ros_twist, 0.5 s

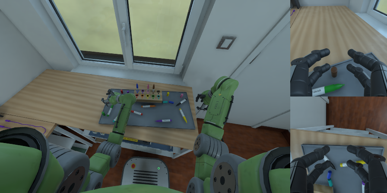R 520 -360 133, 21 0 -98, -98 0 -21, 34, tips 18 -25 146, 18 25 147, -18 25 147, -18 -25 147. L 547 337 102, 33 82 -46, 93 -36 2, 36, tips 18 26 147, 18 -26 147, -18 -26 146, -18 26 147. Base. Camera 107 5 732, 60 4 -80, 7 -100 0

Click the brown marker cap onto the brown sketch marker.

right_twist: {linear: {x: 0.000, y: 0.001, z: 0.000}, angular: {x: 0.00, y: 0.00, z: 0.00}}
right_gripper: {position: 0.035}
right_thumb: {thumb_x: 0.000, thumb_y: 0.000, thumb_z: 0.000}
right_index: {index_x: 0.000, index_y: 0.000, index_z: 0.000}
right_middle: {middle_x: 0.000, middle_y: 0.000, middle_z: 0.000}
right_ring: {ring_x: 0.000, ring_y: 0.000, ring_z: 0.000}
left_twist: {linear: {x: -0.010, y: 0.022, z: -0.009}, angular: {x: -0.02, y: 0.02, z: 0.05}}
left_gripper: {position: 0.036}
left_thumb: {thumb_x: 0.000, thumb_y: 0.000, thumb_z: 0.000}
left_index: {index_x: 0.000, index_y: 0.000, index_z: 0.000}
left_middle: {middle_x: 0.000, middle_y: 0.000, middle_z: 0.000}
left_ring: {ring_x: 0.000, ring_y: 0.000, ring_z: 0.000}
cmd_vel: {linear: {x: 0.000, y: 0.000}, angular: {z: 0.000}}
